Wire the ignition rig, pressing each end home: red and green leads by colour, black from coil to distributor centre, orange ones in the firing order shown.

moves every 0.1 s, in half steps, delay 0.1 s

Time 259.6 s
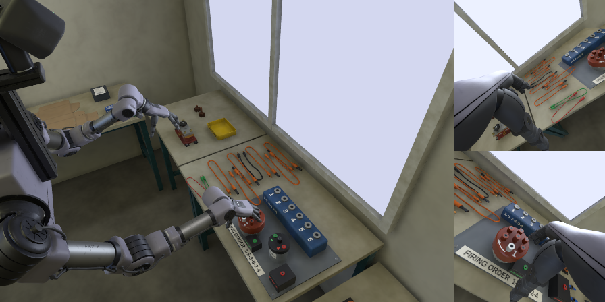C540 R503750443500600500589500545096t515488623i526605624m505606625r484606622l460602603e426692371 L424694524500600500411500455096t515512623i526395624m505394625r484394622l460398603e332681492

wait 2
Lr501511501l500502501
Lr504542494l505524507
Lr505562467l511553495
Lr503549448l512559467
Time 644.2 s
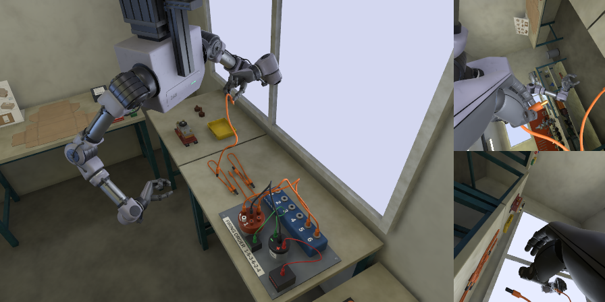C540 R421757497593515535468482593033t515523624i523571625m505570625r489540566l473538560e353681478 L499665536464540416592500460007t514466625i521443626m505444625r488457556l472460551e510676629

R474504488
R490502494
hold
hold
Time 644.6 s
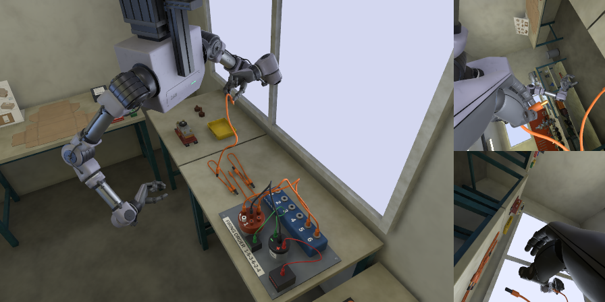C540 R416758494593515535468482593033t515523624i523571625m505570625r489540566l473538560e352680475 L499665536464540416592500460007t514466625i521443626m505444625r488457556l472460551e510676629

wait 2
R500504500493496496500t500502500
R501510498484492494500t500501500i500499500m500499500
R503516497475490492500 L502502501
R503520497471488491500
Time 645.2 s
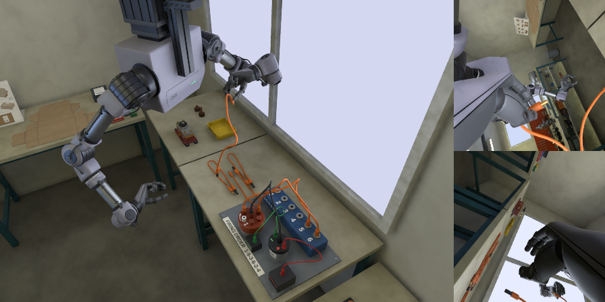C540 R416759494592515536465487593031t515524624i523570625m505570625r489540566l473538560e352680475 L499665536464540416592500460007t514466625i521443626m505444625r488457556l472460551e510676629

R503524497467486490500 L502502501
R503524497465484488500 L501502498
R503524497465484488500
R503524497465486488500 L500502500
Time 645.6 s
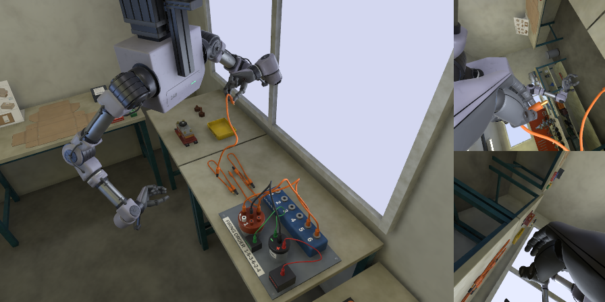C540 R416763493589516542456511589031t515524624i523570625m505570625r489540566l473538560e352680476 L500665537464540416592500460007t514466625i521443626m505444625r488457556l472460551e510676629

R504522495465486488500 L502502501
R502522494465484488500 L502502501
R502522491464484487500 L503502500
R504520493464486487500 L502504501
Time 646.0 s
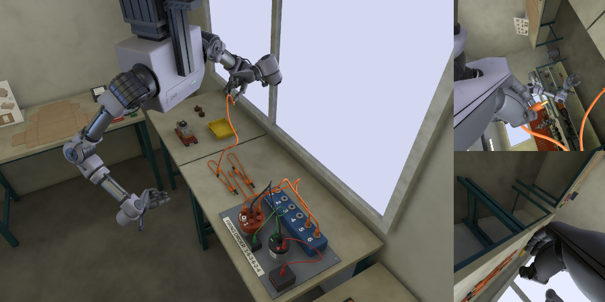C540 R417768493587519546450533580031t515524624i523570625m505570625r489540566l473538560e352680479 L500666537464540416592500460007t514466625i521443626m505444625r488457556l472460551e510676629

R502518494466486487500
R502518494466484487500 L502502501
R504520493465484488500 L503502500
R504518493465486488500
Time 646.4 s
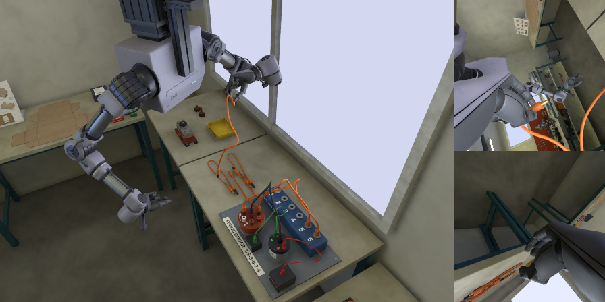C540 R417772491583523551446556563031t515524624i523570625m505570625r489540566l473538560e352679484 L500666537464540416592500460007t514466625i521443626m505444625r488457556l472460551e510675630

R502518491465486488500 L500502500
R502516491465484488500 L502502501
R502516491464484490500
R504514493464486490500 L503502500
